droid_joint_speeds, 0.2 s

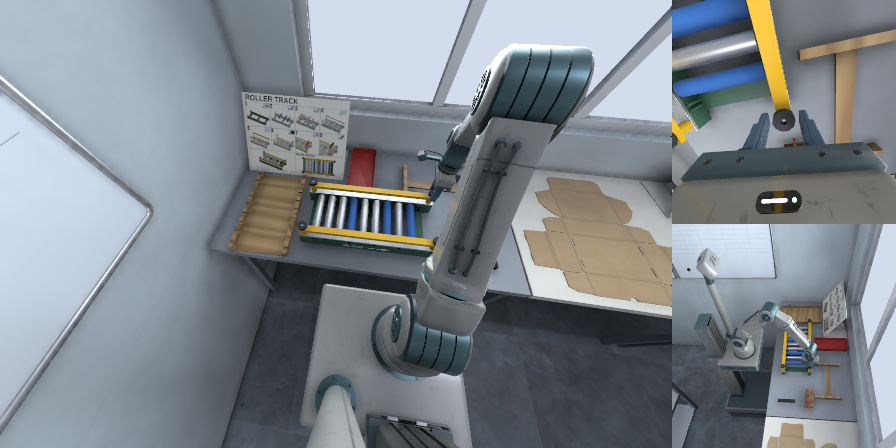R joints 6 35 -9 106 8 40 -103, 546 -113 111, 0 0 -100, 99 -11 0, 42. Torso joints 556. Base. Camera -9 159 732, 52 7 -85, 14 -99 0

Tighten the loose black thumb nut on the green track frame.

[0.39, -0.02, 0.50, 0.00, -0.44, 0.00, -1.64, 0.62, 0.000, 0.000, 0.000, 0.00]
